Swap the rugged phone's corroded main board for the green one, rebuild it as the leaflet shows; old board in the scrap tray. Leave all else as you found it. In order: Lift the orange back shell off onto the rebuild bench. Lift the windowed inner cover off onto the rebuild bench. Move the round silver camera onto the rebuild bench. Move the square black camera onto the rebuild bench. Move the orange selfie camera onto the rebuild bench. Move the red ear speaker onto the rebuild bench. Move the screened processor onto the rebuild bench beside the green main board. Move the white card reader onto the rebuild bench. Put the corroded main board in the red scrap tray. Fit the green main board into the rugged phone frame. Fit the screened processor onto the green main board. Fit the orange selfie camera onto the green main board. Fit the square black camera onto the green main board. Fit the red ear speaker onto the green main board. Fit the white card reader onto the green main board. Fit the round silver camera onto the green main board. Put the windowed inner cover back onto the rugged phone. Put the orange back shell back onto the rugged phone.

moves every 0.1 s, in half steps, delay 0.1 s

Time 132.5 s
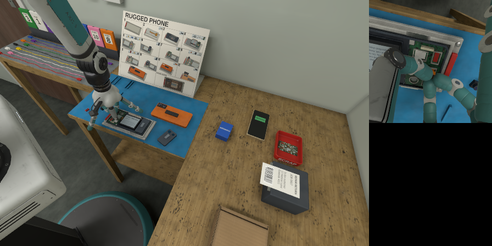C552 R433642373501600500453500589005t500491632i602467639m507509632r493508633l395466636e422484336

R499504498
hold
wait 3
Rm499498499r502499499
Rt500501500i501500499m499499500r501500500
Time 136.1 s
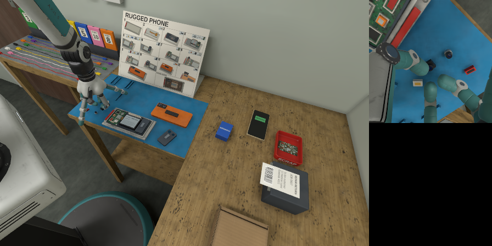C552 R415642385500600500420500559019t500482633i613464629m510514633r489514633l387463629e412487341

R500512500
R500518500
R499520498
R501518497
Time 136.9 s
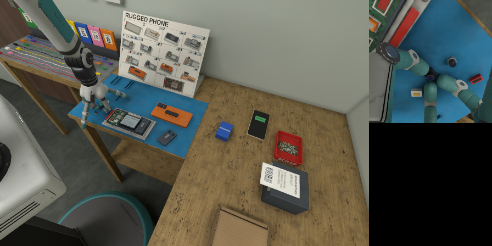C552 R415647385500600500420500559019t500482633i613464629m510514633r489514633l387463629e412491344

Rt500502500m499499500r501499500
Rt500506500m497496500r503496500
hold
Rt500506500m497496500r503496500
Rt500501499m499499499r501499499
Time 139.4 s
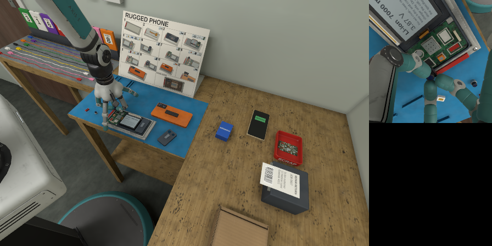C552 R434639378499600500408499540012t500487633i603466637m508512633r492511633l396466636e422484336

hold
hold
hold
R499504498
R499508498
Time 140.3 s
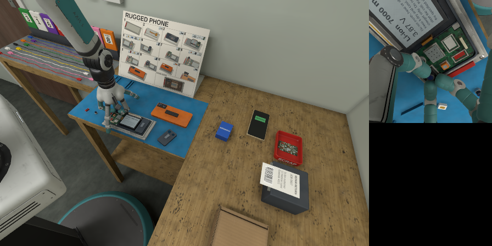C552 R435643378500600500408500539012t500487633i603466637m508512633r492511633l396466636e423487338

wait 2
Rt500501499
Rt500501500m500499500
Rt500499500m500501500r500501500
Rm501501500r499501500
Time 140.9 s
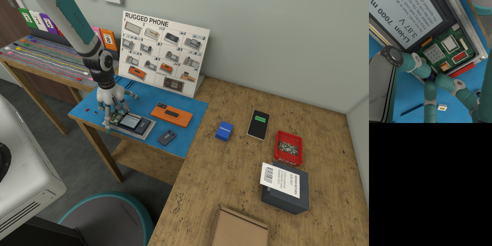C552 R435643378500600500408500539012t500487633i603466637m509511633r492511633l396466636e423487338

Rt500498500
Rt500497500i502499498m501502500r498502500l498499499
Ri506498495m501501500r499501500l495498496
Ri507498494l494498495
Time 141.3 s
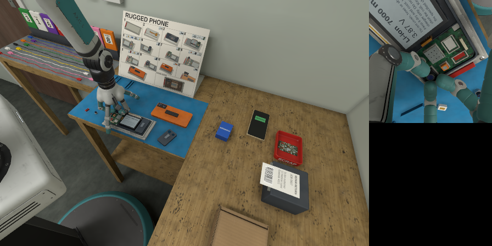C552 R435643378500600500408500539016t500484633i604466637m509513633r490513632l395466636e423487338

Ri507498494l494498495
R499490498
R499482498i503499497l497499497
R501472497l499500499
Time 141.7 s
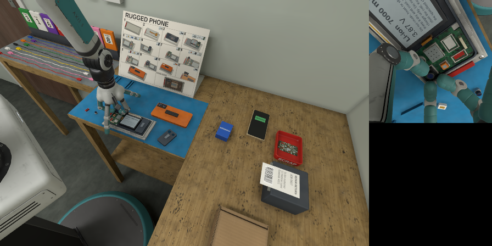C552 R435642378500600500408500539017t500483633i611464630m510513633r490513633l388463630e423487338

R501470497
R501478497
Ri501500500
hold
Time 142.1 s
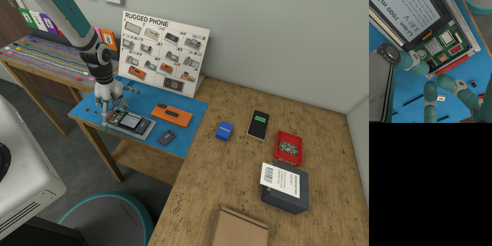C552 R435638378500600500408500539017t500483633i612463629m510513633r490513633l388463630e422483335

hold
R496498500500508500500r500501500
R487498500500520500500
R473498501500538500500
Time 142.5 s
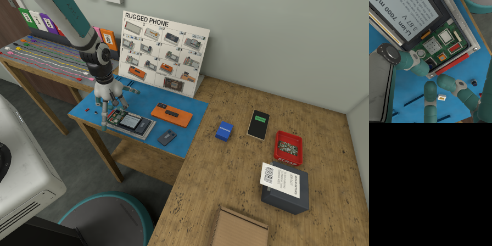C552 R434638378500600500409500541017t500483633i613463629m510513633r490513633l388463630e422483335

R462498502500556500500
R453498505500570500500
R446498506500578500500
R444498505501582502500
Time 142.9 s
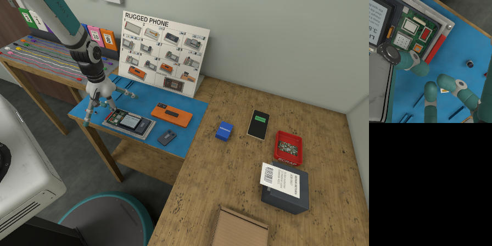C552 R426638379500600500436501577018t500483633i613463629m510513633r490514633l388463630e418483335

R446498504501584502500
R446498504500584500500
R446498504500582500500
R446498504500582500500
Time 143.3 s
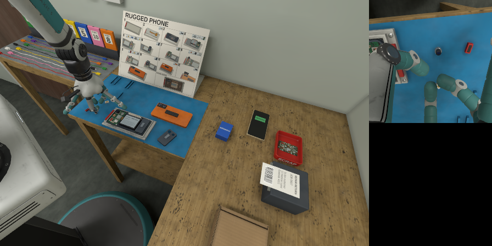C552 R414638381500600500491500600018t500483633i613463629m510513633r490514633l388463630e411483336

R446500504501580502500
R450504504501574502500
R459510504500564500500
R471514502500544500500
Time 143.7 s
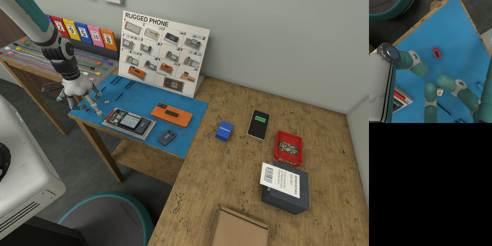C552 R403638382500600500545500589018t500483633i613463629m510513633r490514633l388463630e405484337

R484516499501524502500
R495510498501510502500
hold
hold
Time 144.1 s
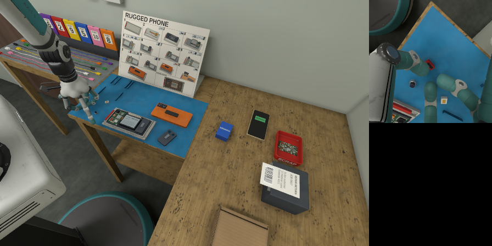C552 R399641383500600500559500580018t500483633i613463629m510513633r490514633l388463630e402486340

hold
R500506496502498499500
R501514497502496499500
R501520497
R501520497500498500500
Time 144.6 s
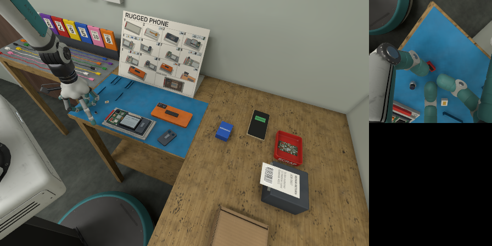C552 R399643382500600500558500581018t500483633i613463629m510513633r490514633l388463630e402487341

R501516497
R501512497
hold
hold
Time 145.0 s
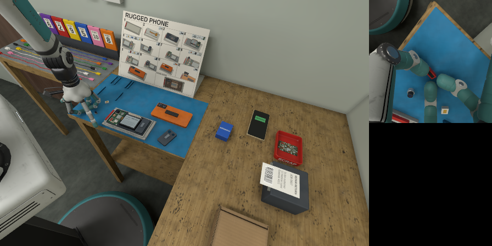C552 R400647382500600500558500582018t500483633i613463629m510513633r490514633l388463630e402490343

hold
R499498498t500504500m498497500r502497500
Rt500505500m497496500r503496500
Rt500505500m497496500r503496500
Rr501498500
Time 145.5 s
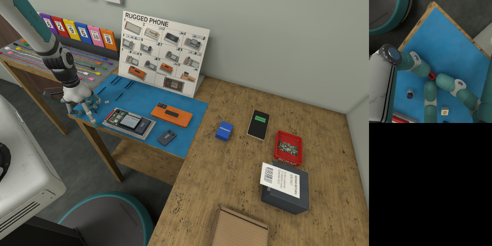C552 R400647383500600500558500582013t500486633i613463629m509512633r491512633l388463630e402490344

Rt500502498i499500501m499498498r501498498l501501501
R501500497i497501503l504501504
R501496497i496501503m498499497l506502505
R501488497i496501503m498499498
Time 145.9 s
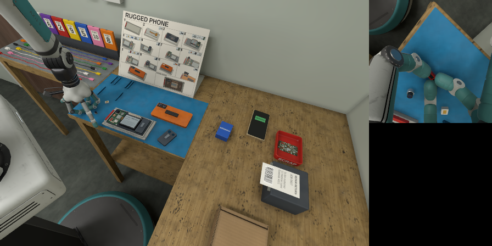C552 R400647382500600500558500582012t500487633i612464630m509511633r491512633l389464630e402490344

R501478497
R501468497i495502504r501499499l503501502
R499472498
R499484498
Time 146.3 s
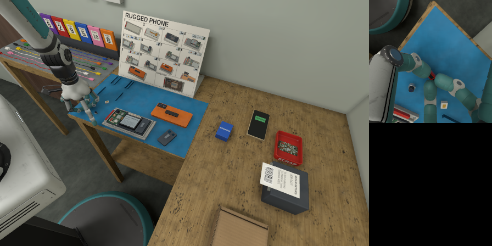C552 R400643382500600500558500582012t500487633i608465633m508511633r491511633l394466635e402487341

R501496497
hold
hold
hold
R508492494500498500500
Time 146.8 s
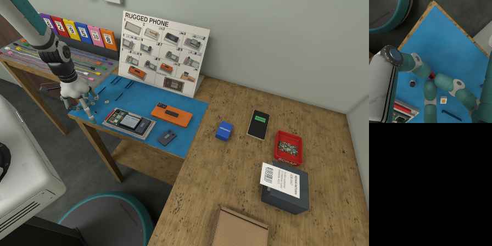C552 R400641382500600500558500582012t500487633i604466636m508511633r491511633l396466636e402486340

R519486490500496500500
R541484478500490500500
R563486469499484498500
R585492460499480498500
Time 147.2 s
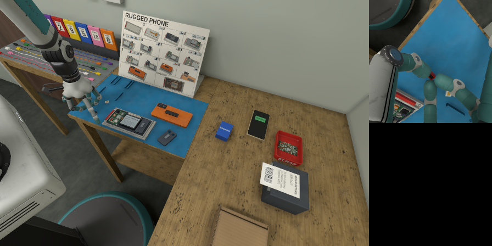C552 R406639379500600500553500585012t500487633i604466636m508511633r491511633l396466636e405484338

R597496456499478498500
R591502454499478498500
R576506460499480498500
R552508475499486498500
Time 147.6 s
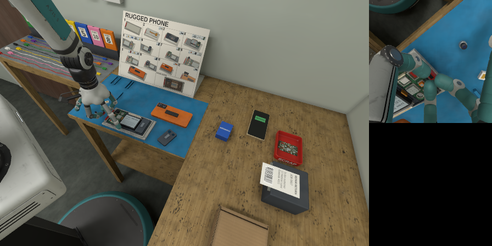C552 R425639371501600500539500592012t500487633i604466636m508511633r491511633l396466636e416482334

R528510485
R511506492501498497500
Rm500499499r502499498l501500501
hold
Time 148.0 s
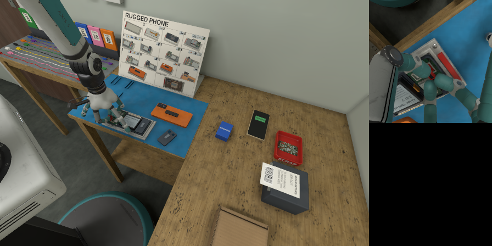C552 R430641368502600499535500594012t500487633i604466636m508511633r491511633l396466636e420483334

R499498498500500500500
hold
hold
R501504497500502500500
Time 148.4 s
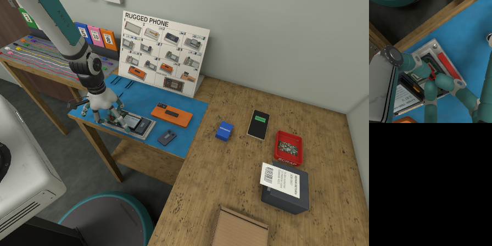C552 R430641368502600499535500594012t500487633i604466636m509511633r492512632l396466637e420482334

R501508497500506500500
R501510497
R501510497
hold
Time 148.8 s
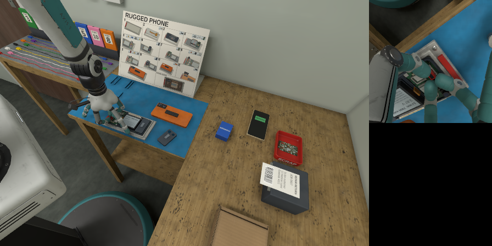C552 R430643368502600499537500593012t500487633i604466636m509511633r492512632l397466637e421484335

hold
hold
Rm499499500r501499500
Rt500501500r500499500
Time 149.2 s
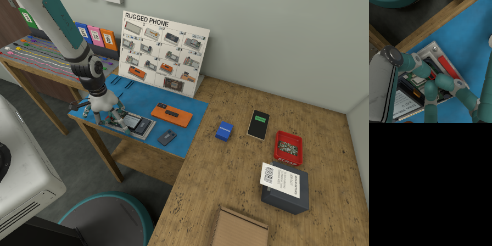C552 R430643368502600499537500593012t500487633i604466636m509511633r492512632l397466637e421484336

Rt500499500m500501500r500501500
Rm501501500r499501500
Rt500498500
Rt500498500i504499497m501501500r499501500l496499497
Rt500498500i506498495l494498495
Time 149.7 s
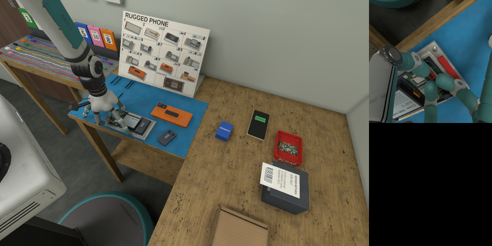C552 R430643368502600499537500593014t500485633i604466636m509512633r492513632l397466637e421484336

R501490497i507498494l493498494
R501480497i505498495m500501500l494498495
R499472498i504499497
R499470498i502499498l497499498
